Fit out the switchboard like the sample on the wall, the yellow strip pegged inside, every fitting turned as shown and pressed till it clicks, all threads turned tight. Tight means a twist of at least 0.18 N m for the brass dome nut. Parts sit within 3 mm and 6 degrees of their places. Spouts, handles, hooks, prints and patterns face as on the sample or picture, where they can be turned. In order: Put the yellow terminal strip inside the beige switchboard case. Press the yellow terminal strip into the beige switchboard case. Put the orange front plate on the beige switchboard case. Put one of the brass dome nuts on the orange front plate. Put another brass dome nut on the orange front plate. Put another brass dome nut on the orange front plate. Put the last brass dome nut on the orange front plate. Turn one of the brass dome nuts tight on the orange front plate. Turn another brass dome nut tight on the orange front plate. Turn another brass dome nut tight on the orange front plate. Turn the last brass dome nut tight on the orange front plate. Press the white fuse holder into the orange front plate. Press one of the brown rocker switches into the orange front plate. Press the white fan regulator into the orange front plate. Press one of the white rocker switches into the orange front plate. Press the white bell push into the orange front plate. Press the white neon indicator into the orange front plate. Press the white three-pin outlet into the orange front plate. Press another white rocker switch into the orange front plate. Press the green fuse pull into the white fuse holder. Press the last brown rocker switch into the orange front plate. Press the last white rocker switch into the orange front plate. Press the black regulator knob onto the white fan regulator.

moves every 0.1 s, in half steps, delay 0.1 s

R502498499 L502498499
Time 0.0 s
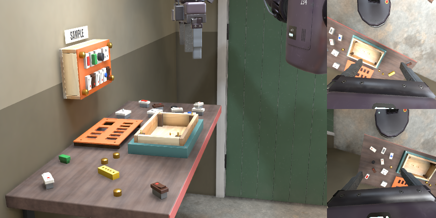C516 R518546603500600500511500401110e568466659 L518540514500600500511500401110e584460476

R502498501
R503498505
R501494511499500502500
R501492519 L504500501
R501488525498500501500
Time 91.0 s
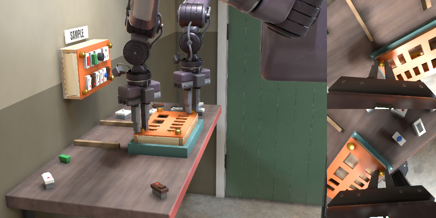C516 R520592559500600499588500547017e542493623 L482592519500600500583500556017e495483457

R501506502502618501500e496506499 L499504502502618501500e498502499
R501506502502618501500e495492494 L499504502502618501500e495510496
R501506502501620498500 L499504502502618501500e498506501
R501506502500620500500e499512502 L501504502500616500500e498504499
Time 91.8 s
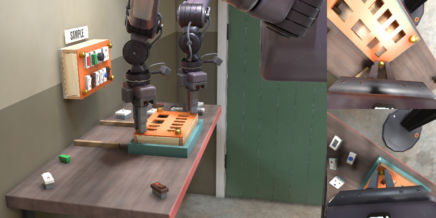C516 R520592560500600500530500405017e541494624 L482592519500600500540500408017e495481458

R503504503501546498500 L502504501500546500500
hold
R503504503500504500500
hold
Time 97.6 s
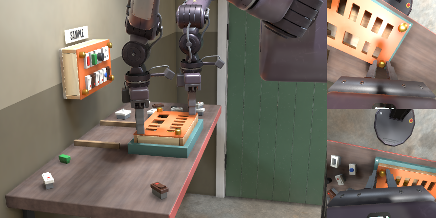C516 R520593560500600500502500400025e542496624 L481593519501600500512500401025e496478460

R503496497500468500500 L505496497499468502500
R502496499500438500500 L502498499500436500500
R502498499500410500500e498482493 L500498500500410500500
R501498498500392500500 L500498500500394500500
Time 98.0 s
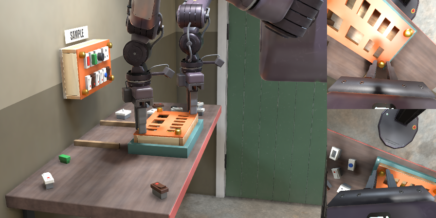C516 R520592560500600500526500403025e542495624 L482592519500600500536500407025e496480459

R501496498500386500500 L502496499500386500500
R502496501500386500500e500478492 L502496499500384500500
R504498499500384500500 L502498499500384500500
R502498499500384500500 L504500499500384500500
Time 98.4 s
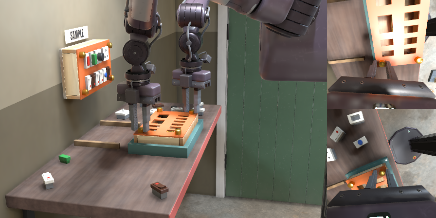C516 R520592560500600500590500456025e541491623 L482592519500600500594500465025e494486455

R502498499500386500500e499480489 L502500501500386500500e494524492
R502500501500386500500 L500498500500386500500
R500500500500384500500 L502498499499384502500
R500498500499384502500e500478487 L502500499499384502500
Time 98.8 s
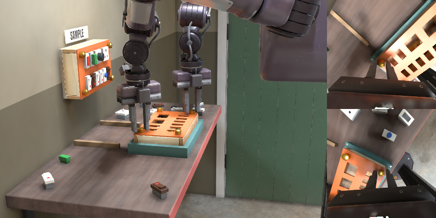C516 R520592560500600500591500541025e541486620 L482592519501600500586499550025e493492453

R502498499499384502500 L502500499500384500500
R502498499500386500500 L502498501500386500500e499502504
R502500499500402500500 L502498501500402500500e500492506
R502500501500424500489 L504498501500424500489
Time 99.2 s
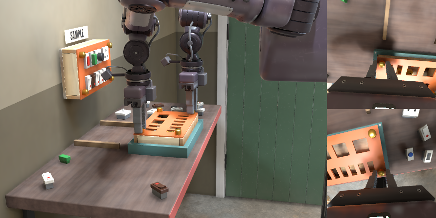C516 R520592560500600500526500597025e541482618 L482592519500600500516500599025e492495451

R502498501500456500500 L502500499500456500500
R502498499
R502500499500498500500 L502498501500498500500
hold
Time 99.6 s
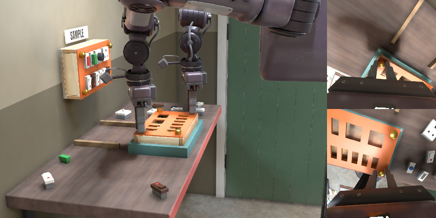C516 R520592560500600500490500599021e541480617 L482592519500600500480500598018e492496451

hold
R502500501500506500500 L502498501500506500496
R502500501500532500496 L502500501500532500500
R502502501500562500500e499510504 L504500499500564500500
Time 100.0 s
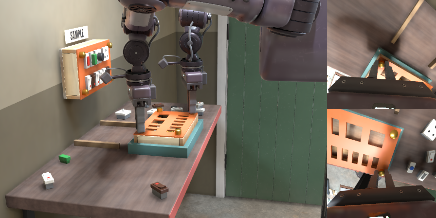C516 R520592560500600500491500600017e541480617 L482592519500600500481500598017e492496451

R502502501500590500500 L504502499499592502500e503478511
R502504501500610500500 L502502499499608502500
R501504502502618501500 L501504498500614500500
R502504501502618501500e495524509 L501504498500618500500
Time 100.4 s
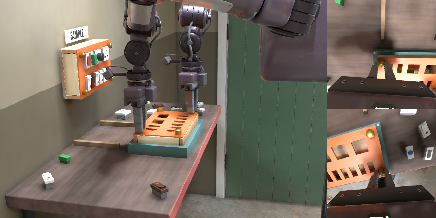C516 R520592560500600500551500586018e541483619 L482592519499600500542500591018e493492453

R502504501500618500500 L502504499500618500504
R502504501500618500500e499524510 L501502498500616500500e505474518
R502504501500620500500 L501502498500618500500
R502502501500618500500e500522508 L501502498499618502500
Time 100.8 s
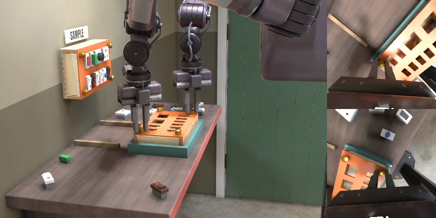C516 R520592560500600500599500515018e541488621 L482592519500600501597500525018e494487455

R502502501500618500500 L501500496499618502500e503488511
R501502498500620500500 L501500498500618500500
R501502498500620500500 L500500500500618500500
R500502500500616500500e500518506 L501500498500614500500
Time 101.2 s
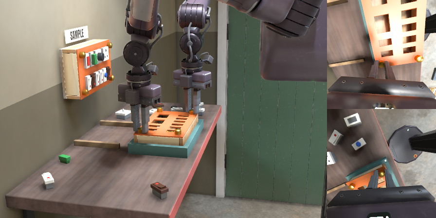C516 R520592560500600500574500433018e541493623 L482593519500600500580500441018e495483457

R500500500500600500500 L502500501500600500500
R500500500500580500500 L502500501500580500500
R499500502500548500500 L502500499500546500500
hold
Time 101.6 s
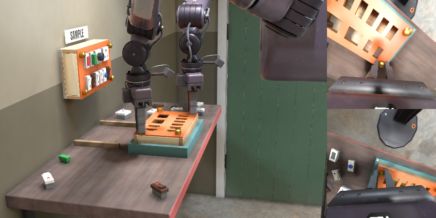C516 R520592560500600500509500400018e541496624 L482593519501600500519500402018e497478461

L502498499500504500500
hold
R501500502502500501513 L502498499500502500513
hold
hold
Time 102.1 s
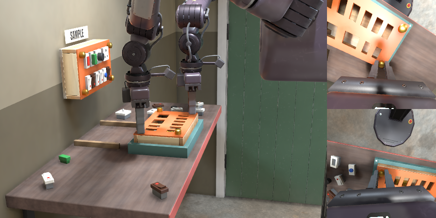C516 R520592560501600500502500400017e541497624 L482593519500600500513500401017e497477461

hold
hold
hold
hold
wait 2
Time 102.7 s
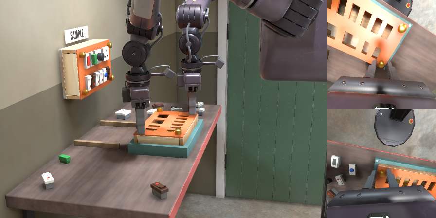C516 R520593560500600500502500400030e541497624 L482593519501600500512500401030e497477461

L502500501
R501500496
hold
R503498497
hold
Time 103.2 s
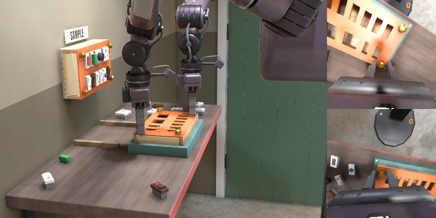C516 R520593560500600500502500400030e541497624 L482593519501600500512500401030e497477461

hold
R500486500499488502500 L504486499499490502500
R498474501500472500500 L507472498500474500500
R493466502500450500500e507460496 L511466497500450500500
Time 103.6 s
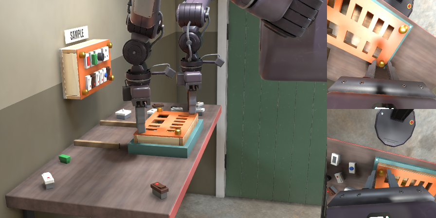C516 R519591560500600500508500400030e541496624 L482591519500600500518500402030e497477460

R491466502500426500500e509444490 L514466496500426500500
R487478502500406500500e506454487 L514478494500408500500
R484492504500394500500e502472488 L519492493500396500500
R484498504500390500500e499482489 L518500495500390500500
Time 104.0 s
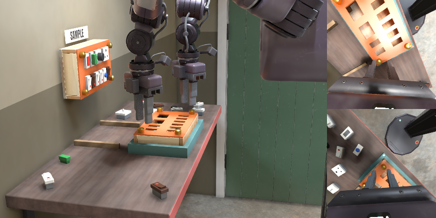C516 R517585560500600500564500423030e543486623 L485585518500600500570500429030e498477455

R484500504500388500500e497492495 L520500496500390500500
R484500504500390500500 L520498496500390500500
R486500504500388500500 L521498494500390500500
R484498506500388500500 L521500494500390500500
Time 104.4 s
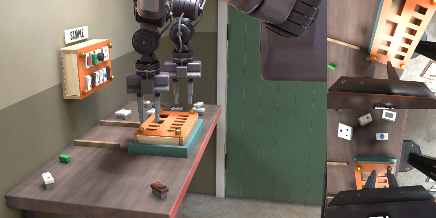C516 R513585561500600500600500497030e543484621 L489585517500600500600500506030e496482451

R484498504500388500500e498480485 L518500495500388500500e494520492
R484498504500388500500e499476483 L520500496500388500500e494518492
R484498504499388502500e499478483 L520498496500390500500e496520493
R486498504499388502500e499480483 L520498496500390500500e496520493
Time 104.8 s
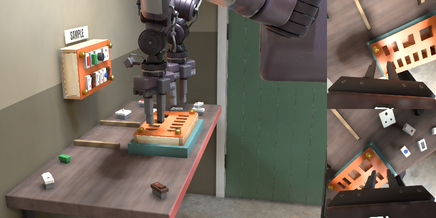C516 R509585563501600500568500574030e543479618 L493585516500600500562500579030e495487448

R486498506500388500500e497480482 L520498496500390500500e499504498
R484498506500388500500e496480480 L520500496500390500500e502494501
R484500504500388500500e496488484 L518500495500388500500e498502499
R484500504499390502500e494506498 L520500496500388500500e499504498
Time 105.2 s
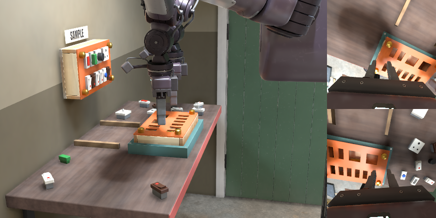C516 R505585564500600500489500599030e542474614 L497585515500600500483500598030e495488447

R486500504500388500500e494508500 L521498494500390500500e502496501
R486498506500388500500e494508498 L520498496500390500500e501500498
R484498504500388500500e495502494 L520498496501388498500e499504498
R484498504500388500500e492506498 L520500496501390498500e502494501
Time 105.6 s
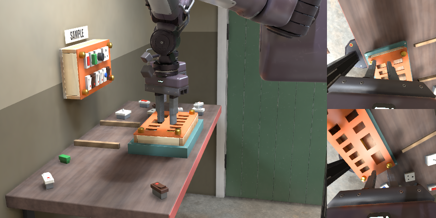C516 R501585565500600500418500557030e542475614 L501585514500600500415500552030e495488446

R484498504500388500500e493504496 L518500495500390500500e499498502
R486500506500388500500e494508498 L520498496500388500500e497510497
R486500506500390500500e493502494 L520498496500390500500e502498501
R487500502500400500500e494492484 L518500495500402500500e501492504
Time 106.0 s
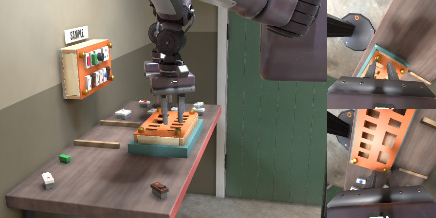C516 R497585566500600500403500475030e541476613 L504585513500600500405500470030e495489446

R489500503500416500500e496486480 L516502496500416500500e499502502
R493506502500440500500 L511508497500440500500
R496510501500464500500 L507510498500464500500
R500508500500484500500 L504508499501484498500
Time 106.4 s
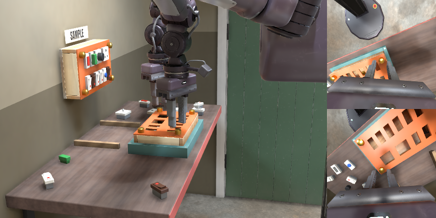C516 R495586566500600500431500427030e540474610 L507587512500600500434500425030e495489446

hold
hold
R504498501500500500500
hold
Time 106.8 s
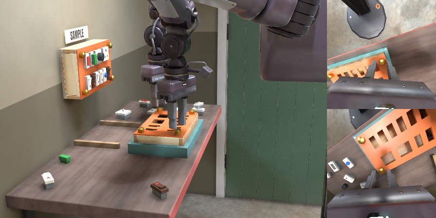C516 R495587566500600500434500425030e539474609 L507587512501600500438500422030e495490446

R502500501
R500504500 L502502501
R502508499 L502508501
R504514499 L502514499499500502500
